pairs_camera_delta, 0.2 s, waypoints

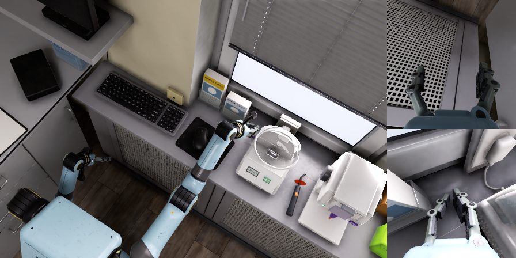R 262 -6 1659, 59 -6 80, 56 75 -36, 7. L -464 126 1853, 24 -7 97, -94 -25 21, 104. Camera 2329, 7 -43 -90

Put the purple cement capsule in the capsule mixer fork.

R: position x=-52 y=+12 z=-7 rotation rx=-4.5 ry=-5.6 rz=+5.0 grip=+2 | L: position x=+0 y=+0 z=+0 rotation rx=+0.6 ry=+0.4 rz=-0.2
